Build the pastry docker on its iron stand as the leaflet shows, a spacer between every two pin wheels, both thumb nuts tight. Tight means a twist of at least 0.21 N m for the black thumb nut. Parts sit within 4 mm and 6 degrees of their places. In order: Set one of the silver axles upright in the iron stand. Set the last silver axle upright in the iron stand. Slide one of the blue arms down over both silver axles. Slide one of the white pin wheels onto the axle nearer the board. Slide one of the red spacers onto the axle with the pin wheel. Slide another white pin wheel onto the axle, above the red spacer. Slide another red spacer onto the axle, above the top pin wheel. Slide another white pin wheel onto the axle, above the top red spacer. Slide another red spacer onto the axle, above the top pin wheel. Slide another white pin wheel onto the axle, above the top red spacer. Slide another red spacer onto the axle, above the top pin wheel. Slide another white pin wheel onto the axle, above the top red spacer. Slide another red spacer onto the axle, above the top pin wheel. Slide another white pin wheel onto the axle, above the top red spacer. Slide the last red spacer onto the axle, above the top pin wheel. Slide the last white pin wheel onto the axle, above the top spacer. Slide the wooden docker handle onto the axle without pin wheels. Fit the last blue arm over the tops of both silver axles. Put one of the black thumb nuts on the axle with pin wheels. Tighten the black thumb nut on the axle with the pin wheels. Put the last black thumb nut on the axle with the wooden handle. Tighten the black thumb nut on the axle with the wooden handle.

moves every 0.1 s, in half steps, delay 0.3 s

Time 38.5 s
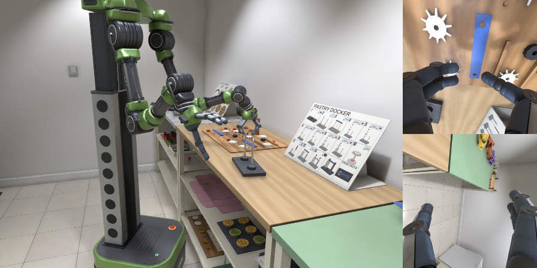C515 R511563467560545434531411467126t500425646i512574647m488574647e434569552 L568606632497600494594505533034t500526630i512475631m488475631e474566663

L500500503
hold
hold
L498516501
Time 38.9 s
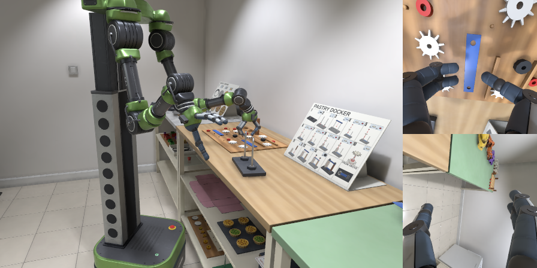C515 R511563467560545434531411467126t500425646i512574647m488574647e434569552 L568607635497600499594503533034t500526630i512475631m488475631e474566663

L497532500499498498500
L494544499
L494546499
L497542500
L498536501
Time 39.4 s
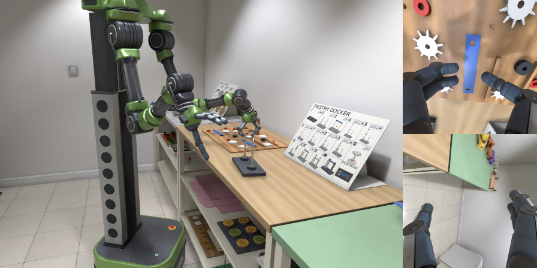C515 R511563467560545434531411467126t500425646i512574647m488574647e434569552 L568610635497600499594503533034t500526630i512475631m488475631e474566664

L498524501
hold
hold
hold
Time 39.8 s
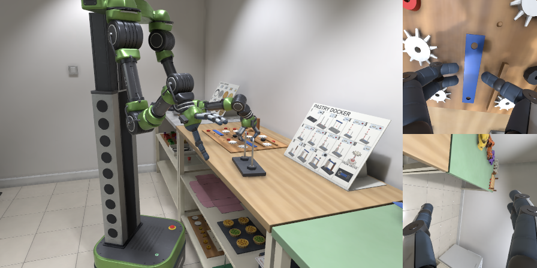C515 R511563467560545434531411467126t500425646i512574647m488574647e434569552 L567617635497600499594503534034t500526630i512475631m488475631e473566664

Lt500496500i500504500m500504500
Lt500495500i500505500m500505500
Lt500495500i500505500m500505500
Lt500495500i500505500m500505500
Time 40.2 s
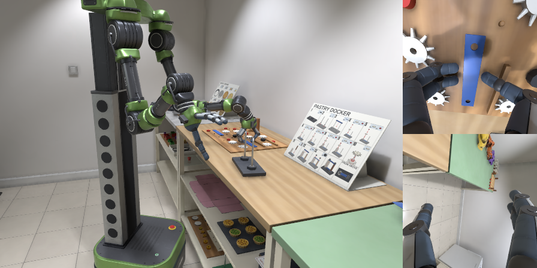C515 R511563467560545434531411467126t500425646i512574647m488574647e434569552 L568617635498600499594502534032t500526630i512476631m488476631e473566664

Lt500495500i500505500m500505500
Lt500495500i500505500m500505500
Lt500500501i500502500m500501500
Lt500499499i500502499m500502499
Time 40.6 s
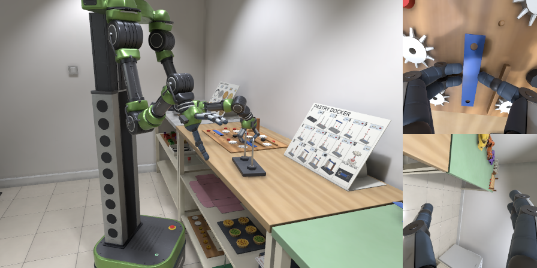C515 R511563467560545434531411467126t500425646i512574647m488574647e434569552 L568618635498600499594503534019t500519629i512482631m488482631e473566664

Lt500497498m500502498
Lt500496498i500503498m500503498
Li500503499m500503499
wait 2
L497492502t500497499i500504498m500504498
L497480502t500496499
L500460503
L498440501i500503499
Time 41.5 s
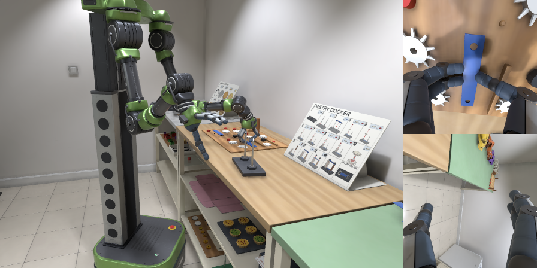C515 R511563467560545434531411467126t500425646i512574647m488574647e434569552 L567618635497600499594503534016t500517628i512484631m488484630e473566664

L498422497m500503499
L495410486
L492408461500502500500t500496498
L489412434500504500500
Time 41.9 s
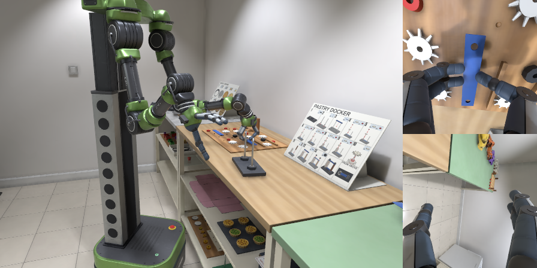C515 R511563467560545434531411467126t500425646i512574647m488574647e434569552 L567612635497600499594503534016t500517629i512484630m488484630e474566664

L484424406500506500500
L480434384500508500500
L475442370500510500500
L475448363500510500500
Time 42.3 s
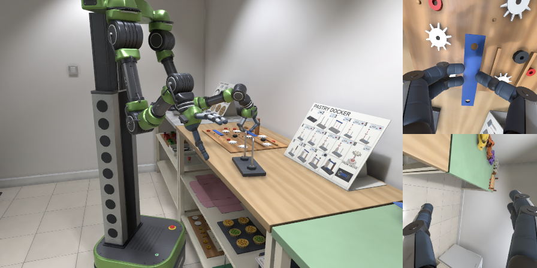C515 R511563467560545434531411467126t500425646i512574647m488574647e434569552 L566598628498600499594503533016t500517629i512484630m488484630e477564659

L474450361500510500500
L474452361499510498500
L474450361499510498500
L474450361499510498500
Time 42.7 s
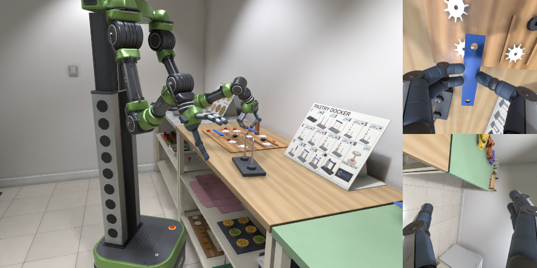C515 R511563467560545434531411467126t500425646i512574647m488574647e434569552 L563588605498600500596502527016t500517629i512484630m488484630e481559649

L475450363500510497500
L475450363500510497500
L475450363499510498500
L475452363499510498500
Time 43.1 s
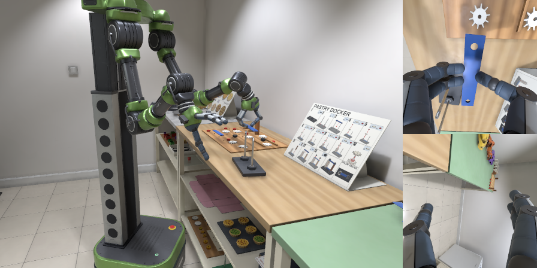C515 R511563467560545434531411467126t500425646i512574647m488574647e434569552 L559581586499600500597501523016t500517629i512484630m488484630e484552637

L474466368499510498500
L475484380499510498500
L481510412
L487530445
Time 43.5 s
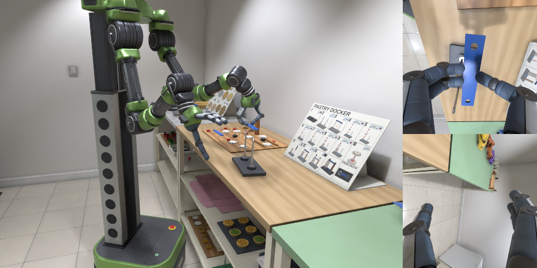C515 R511563467560545434531411467126t500425646i512574647m488574647e434569552 L556574563500600500598500518016t500517629i512484630m488484630e486542623

L492530476
L497518492
hold
hold
